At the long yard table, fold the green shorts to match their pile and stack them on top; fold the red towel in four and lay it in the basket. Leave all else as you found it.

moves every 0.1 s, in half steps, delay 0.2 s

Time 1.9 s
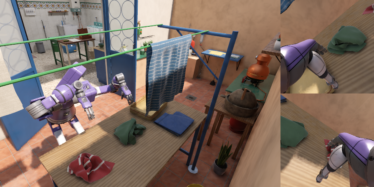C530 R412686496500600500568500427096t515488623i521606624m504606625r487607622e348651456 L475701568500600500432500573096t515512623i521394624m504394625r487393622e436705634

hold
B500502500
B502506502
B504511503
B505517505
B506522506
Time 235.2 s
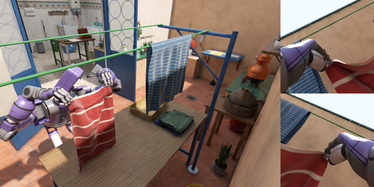C530 R414615426580554472550416482000t518549621i523557625m504553624r488551622e317666425 L454615475543554428472584546000t517453622i522443625m505449623r487450621e453663569

hold
hold
hold
hold
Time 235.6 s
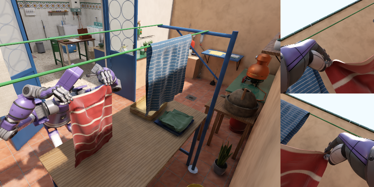C530 R414613426580553472550415482000t518549621i523557625m504553624r488551622e317665425 L454613475544553428473585546000t517453622i522443625m505449623r487450621e453662568

hold
hold
hold
hold
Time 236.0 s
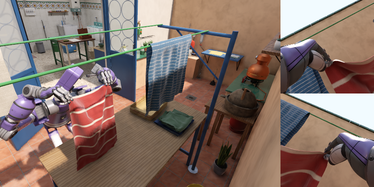C530 R414614426580553472550415482000t518549621i523557625m504553624r488551622e317665425 L454613475544553428473585546000t517453622i522443625m505449623r487450621e453662568

hold
hold
hold
hold
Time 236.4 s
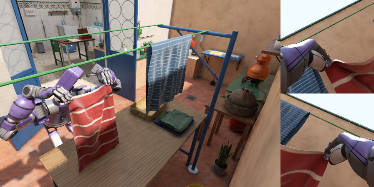C530 R414614426580553472550415482000t518549621i523557625m504553624r488551622e317665425 L454614475544553428473585546000t517453622i522443625m505449623r487450621e453662568

hold
hold
hold
hold
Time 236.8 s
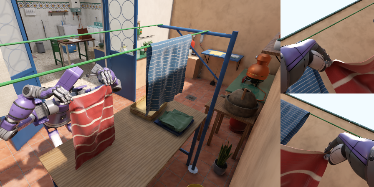C530 R414614426580553472550415482000t518549621i523557625m504553624r488551622e317665425 L454614475544553428473585546000t517453622i522443625m505449623r487450621e453662568

hold
hold
hold
hold
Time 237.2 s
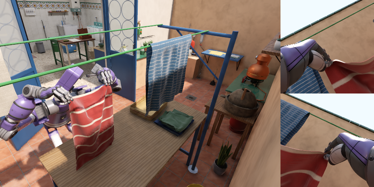C530 R414614426580553472550415482000t518549621i523557625m504553624r488551622e317665425 L454614475544553428473585546000t517453622i522443625m505449623r487450621e453662568

hold
hold
hold
hold
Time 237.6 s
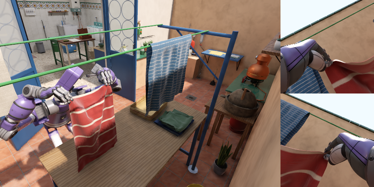C530 R414614426580553472550415482000t518549621i523557625m504553624r488551622e317665425 L454614475544553428473585546000t517453622i522443625m505449623r487450621e453662568

hold
hold
hold
hold
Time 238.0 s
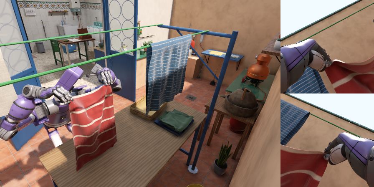C530 R414614426580553472550415482000t518549621i523557625m504553624r488551622e317665425 L454614475544553428473585546000t517453622i522443625m505449623r487450621e453662568

hold
hold
hold
hold
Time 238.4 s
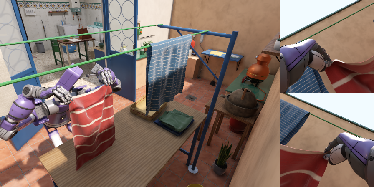C530 R414614426580553472550415482000t518549621i523557625m504553624r488551622e317665425 L454614475544553428473585546000t517453622i522443625m505449623r487450621e453662568

hold
hold
hold
hold
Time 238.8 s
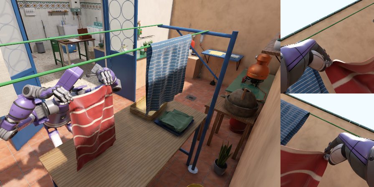C530 R414614426580553472550415482000t518549621i523557625m504553624r488551622e317665425 L454614475544553428473585546000t517453622i522443625m505449623r487450621e453662568

hold
hold
hold
hold
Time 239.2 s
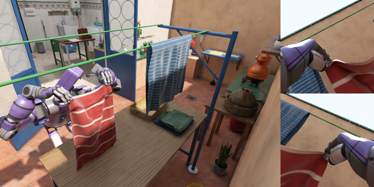C530 R414614426580553472550415482000t518549621i523557625m504553624r488551622e317665425 L454614475544553428473585546000t517453622i522443625m505449623r487450621e453662568

hold
hold
hold
hold
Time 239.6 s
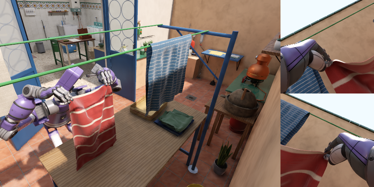C530 R414614426580553472550415482000t518549621i523557625m504553624r488551622e317665425 L454614475544553428473585546000t517453622i522443625m505449623r487450621e453662568

hold
hold
hold
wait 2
R499498498 L501498502
